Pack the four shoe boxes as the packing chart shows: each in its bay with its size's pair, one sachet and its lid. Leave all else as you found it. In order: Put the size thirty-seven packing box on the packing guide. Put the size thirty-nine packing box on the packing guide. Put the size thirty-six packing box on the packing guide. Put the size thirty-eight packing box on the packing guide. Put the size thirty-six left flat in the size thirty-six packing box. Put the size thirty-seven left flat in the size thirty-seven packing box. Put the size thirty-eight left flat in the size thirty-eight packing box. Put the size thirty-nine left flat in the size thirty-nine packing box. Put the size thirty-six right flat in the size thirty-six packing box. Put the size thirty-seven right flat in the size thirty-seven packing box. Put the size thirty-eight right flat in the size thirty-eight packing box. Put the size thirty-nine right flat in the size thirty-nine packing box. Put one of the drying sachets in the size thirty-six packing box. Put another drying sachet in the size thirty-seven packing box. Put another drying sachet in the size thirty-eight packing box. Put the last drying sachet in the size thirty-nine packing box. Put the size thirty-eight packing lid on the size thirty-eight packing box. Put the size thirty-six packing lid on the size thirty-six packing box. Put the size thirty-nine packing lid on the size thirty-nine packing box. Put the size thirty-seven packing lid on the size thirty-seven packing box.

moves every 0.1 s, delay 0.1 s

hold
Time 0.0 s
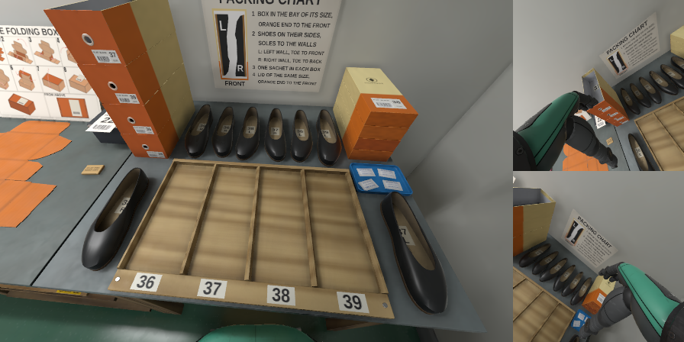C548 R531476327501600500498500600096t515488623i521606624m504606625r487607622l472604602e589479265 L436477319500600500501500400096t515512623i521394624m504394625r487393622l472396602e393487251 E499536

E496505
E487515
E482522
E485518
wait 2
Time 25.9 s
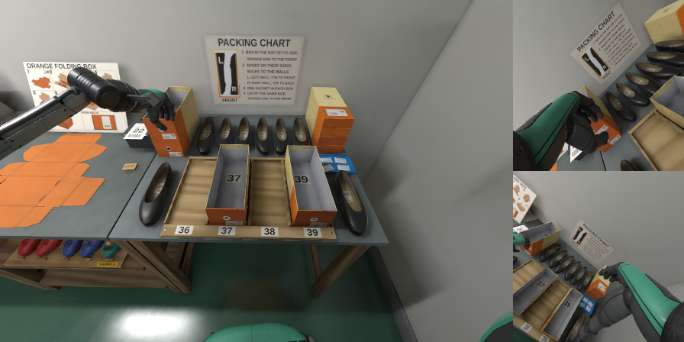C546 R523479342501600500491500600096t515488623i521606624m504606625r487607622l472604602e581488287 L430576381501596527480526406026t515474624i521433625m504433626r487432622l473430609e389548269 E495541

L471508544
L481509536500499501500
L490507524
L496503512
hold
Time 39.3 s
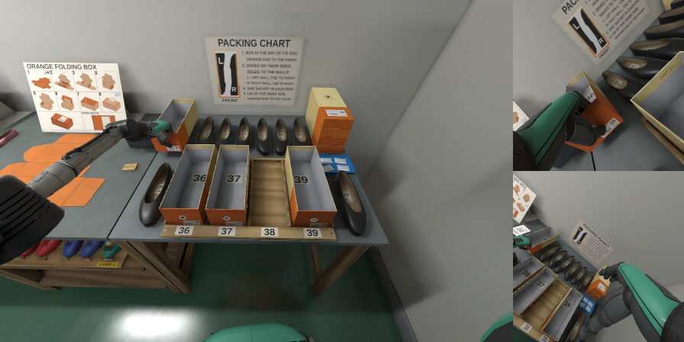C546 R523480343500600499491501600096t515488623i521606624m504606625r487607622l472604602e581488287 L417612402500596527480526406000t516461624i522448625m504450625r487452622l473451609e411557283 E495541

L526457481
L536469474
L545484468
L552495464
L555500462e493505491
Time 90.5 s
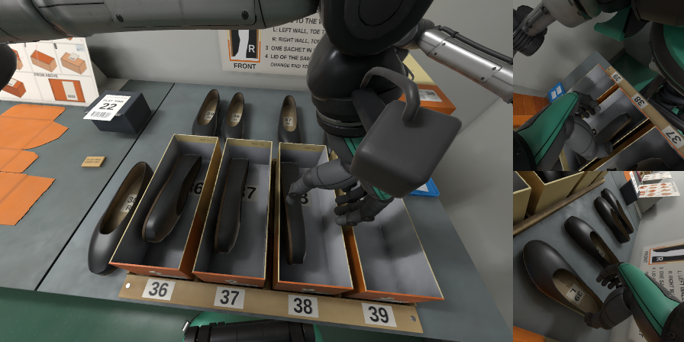C553 R560582375524592531403520515063t515508624i521586625m504586625r487586621l472589609e606535283 L523558280467595502407468518063t515492624i521414625m504414625r488414622l472412609e433511290 E495541

R503503499500502500500
R505507498500504500500
R505513498500505500500
R504518498500504500500
R502521498
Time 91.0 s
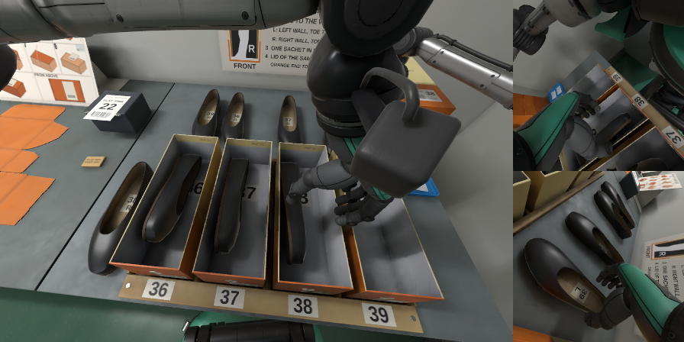C553 R562586374525592529404520521063t515508624i521586625m504586625r487586621l472589609e607536282 L523558280467595502407468518063t515492624i521414625m504414625r488414622l472412609e433511290 E495541

R501521499501501500500
R501518500
R500512500
R500506499
hold
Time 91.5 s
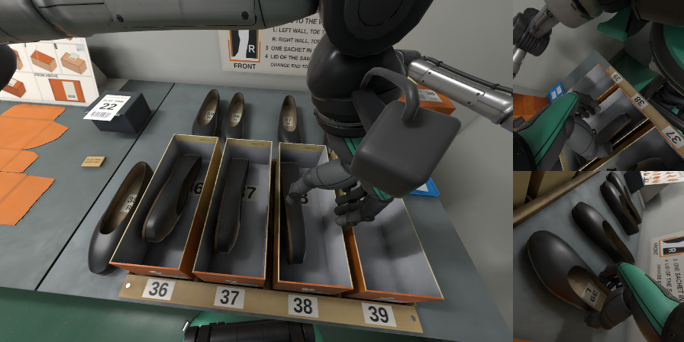C553 R562595374525592530404519522062t515508624i520585625m504586625r487586621l472589609e607540281 L523558280467595502407468518063t515492624i521414625m504414625r488414622l472412609e433511290 E495541

Ri501501500
Ri502501500
R501503500499500499500t500502500i502497500m500497500r500497500l500499500 L499499502500500499500
Rt500505500i501495500m500495500r500495500l500497500 L494496507499500496500
Rm500495500r500495500l500497500 L488492515499501491500
Rt500499500i501494501m500495500r500495500l500496500 L478487528499503485500
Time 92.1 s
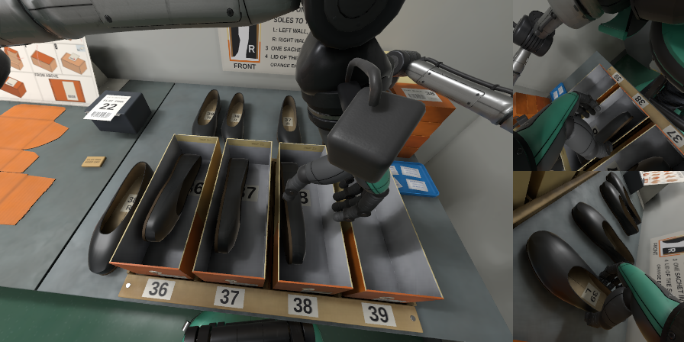C553 R562595374525592530404519523058t515510624i520584625m504582626r487583621l472586610e607540281 L522557283472596501406472518063t515492624i521414625m504414625r488414622l472412609e431512290 E495541

Rt500499500i501495501m500495500r500495500l500496500 L470482538498504479500
Ri501495500m500495500r500495500l500496500 L465479545497504475500
Ri501495500m500495500r500495500l500497500 L465478549497505473500e456533480
Ri501495500m500500499r500495500l500496500e501497501 L475480550498505472500e474531486
Rt501514499i500495499m500497499l500494500 L489484551498505471500e494532495
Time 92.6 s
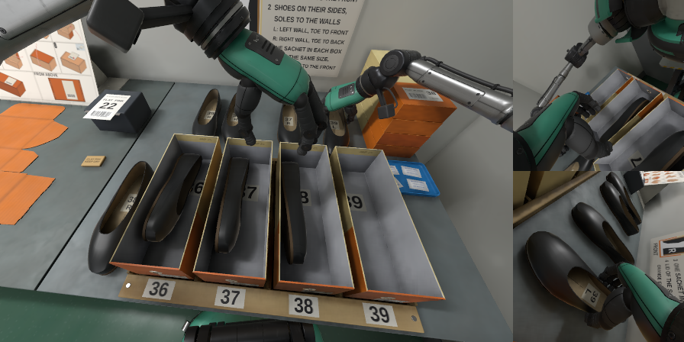C553 R562594374525592530404519523055t514508624i520579625m504577626r487576621l473581610e607539281 L507546304515599499405515526063t515492624i521414625m504414625r488414622l472412609e407527282 E495541

Rt502528496i500488498m500494498r500498500 L507488551497506470500e514533505
Rt503539492i500482497m500490498r500496499 L521492549497506470500
Rt503536492i500482497r500495499 L528499541498504475500
Rt503537491i500480496m500487497l500497500 L528505530498503481500
L523508516499502488500
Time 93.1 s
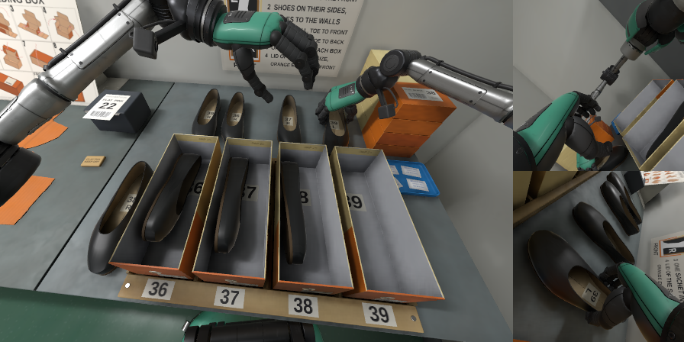C553 R562594374525592530404519522051t515512624i520578625m504577625r487575621l473575610e607538281 L515541329561579491427560532063t515492624i521414625m504414625r488414622l472412609e415544285 E495541

L516508506
R501500499 L508505501
R500495500 L503502500500500499500
R499481500500500501500
R496466500501500503500 L500499499500500500500
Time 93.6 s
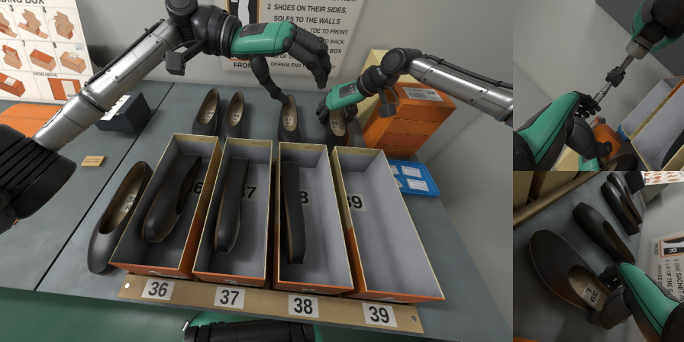C553 R562593374526592529404520522050t516512624i520578625m503576625r487574621l473573610e607538281 L521544332567573490433566533063t515492624i521414625m504414625r488414622l472412609e422549287 E495541

R490454497502501509500
R482448492504501515500
R476449482506502520500
R471453472506502524500
R470459465506501525500e523496468
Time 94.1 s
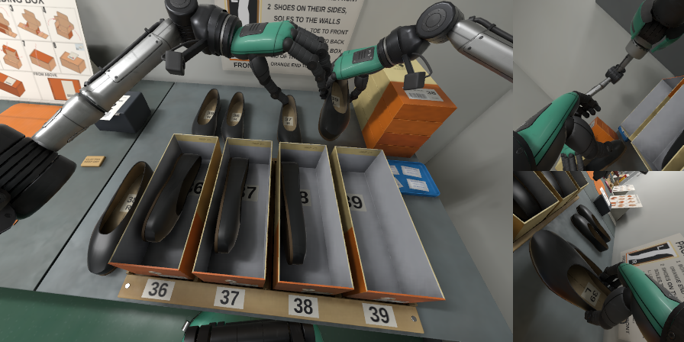C553 R553568369503593536403493525050t516512625i520578625m503576625r487574621l473573610e612535276 L521544331567573490432566533063t515492624i521414625m504414625r488414622l472412609e422549287 E495541

R471465462506501524500t500536491i500479496m501488497
R477474468505501519500
R484483479503501513500
R492491490
hold
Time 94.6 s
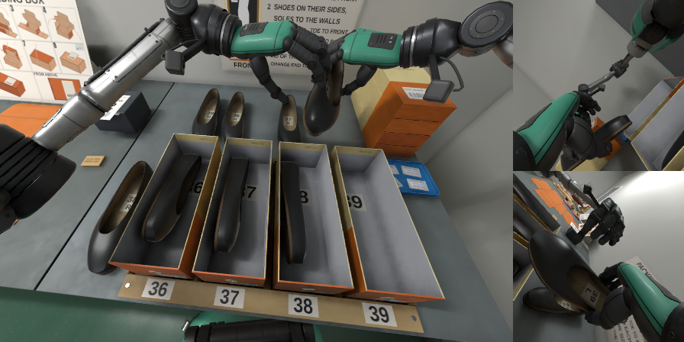C553 R540553354473585545412460524050t516512625i520578625m504576625r487574621l473573610e622533261 L521544331567573490433566533063t515492624i521414625m504414625r488414622l472412609e422549287 E495541

hold
hold
hold
Rt499536491r501495499
R500500500500500501500 L501503500501501500500t500494500i500505500m500505500r500504500l500505500
L504509500501502500500
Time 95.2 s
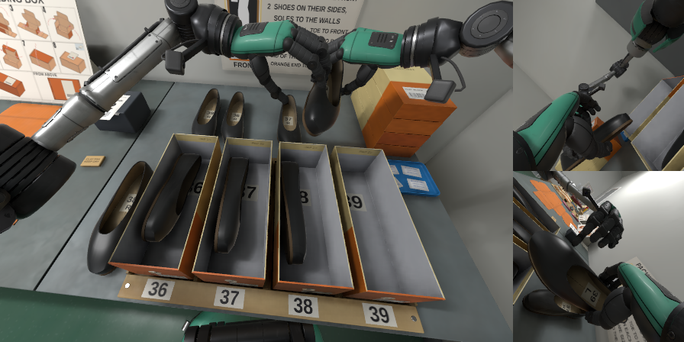C553 R539553353473586544412459524050t515512624i520578625m504576625r488574621l473573610e622533261 L521544331567573490433566533063t515492624i521414625m504414625r488414622l472412609e422549287 E495541

L511514499501503499500i500505500m500505500r500505500l500504500
L518518497501503499500t500496500i500505500m500505500r500505500l500504500e512505502
L520518496501502500500t500496500i500505500m500505500r500505500l500504500
L519514496t500496500i500505500m500505500r500505500l500504500
L514509496t500496500i500505500m500505500r500505500l500504500
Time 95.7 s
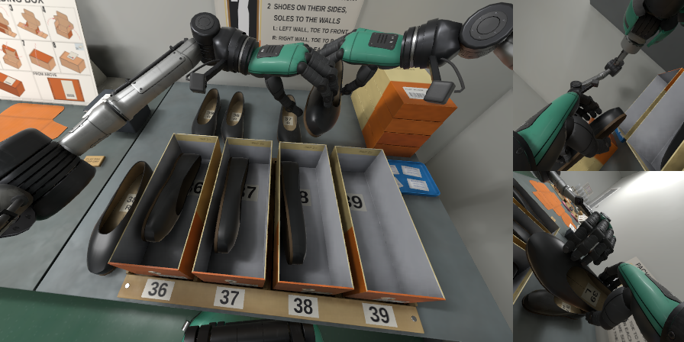C553 R539553353472585544412459524050t514512624i521578625m504576625r488575621l473573610e622533260 L528552330567573488434566537046t515484624i521423625m504423625r488421622l473420609e427551287 E495541

L507504497t500496500i500505500m500505500r500506500l500504500
Li500505500m500505500r500506500l500504500
L500500500t500496500i500505500m500505500r500506500l500504500
R500499499 Li500505500m500505500r500506500l500504500
Rt502537491i500480496 Lt500496500i500505500m499500500r500506500l500504500
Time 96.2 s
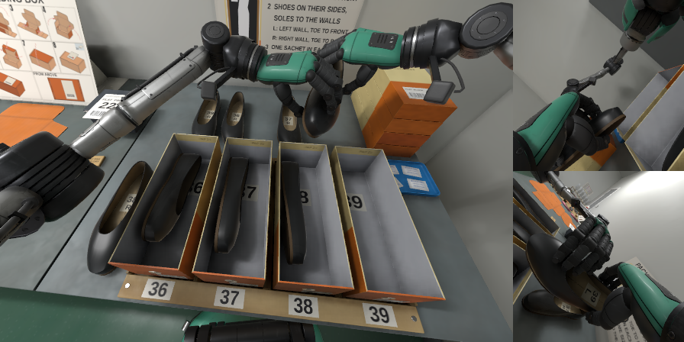C553 R539553353472585544412459524050t514512624i521578625m504576625r488575621l473573610e622533260 L531554330567573488434566537035t515479624i521430625m504429626r488430622l473426609e430552288 E495541

Lt500495499i500503499m500502499r500503499l500506500
Lt501481496i500508498m500505498r500504499l500506500
Lt503469490i500514495m500509497r500505498
Lt503466488i500517495m500510497
Lt503466488i499519494m500512497r501506498l500501500
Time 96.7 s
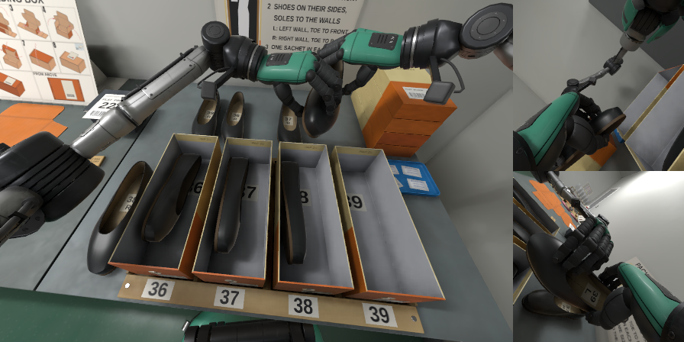C553 R539553353472585544412459524050t514512624i521578625m504576625r488575621l473573610e622533260 L531554330567573488435566537031t516477624i521432625m504430625r487432622l473433609e430552288 E495541

Ll500502500
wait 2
Rt501528495i500485498m501491498r500496500
R500498499t500510499i500495499m500497499r500499500
Rt500499500i500501500m500501500r500501500l500501500
R501497499t500499500i500501500r500501500l500502500
R503493498t500499500i500502500m500502500r500502500l500503500
R508488497t500499500i500502500m500502500r500503500l500503500 L500499499
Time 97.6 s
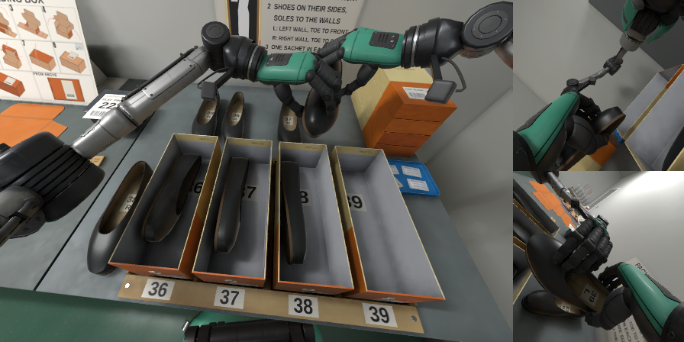C553 R540553353472585544412459524054t514509624i521580626m504578625r488576621l473574610e622533260 L531554330567573488435566537030t517476624i520432625m504431626r488433622l473435609e430552288 E495541

R515480495t500495500i500506500m500506500r500507500l500507500 L501498497500500501500t500467488m501510496r500503499
R524473494t500492500i500510500m500510500r500512500l500515499 L502497493501499503500
R533470498m500510500r500512500l500515499 L507493481501498510500
R537473503t501497500 L513489466500497517500t498467488e489474505
R533480505 L520485451500496524500e493457508
